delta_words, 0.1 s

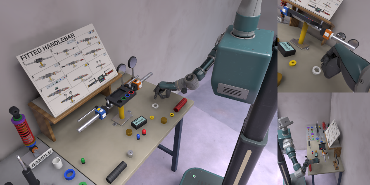R 77 856 1024, -51 86 -7, -82 -46 35, 0, tips 21 44 86, 17 54 126, 6 44 75, -10 40 66, -22 39 60. Base. Camera 924, -2 62 78, 100 3 0

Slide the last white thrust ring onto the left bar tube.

R right 0 open 46t495458538i498546500m500500501r500500501l500500500 B500500500
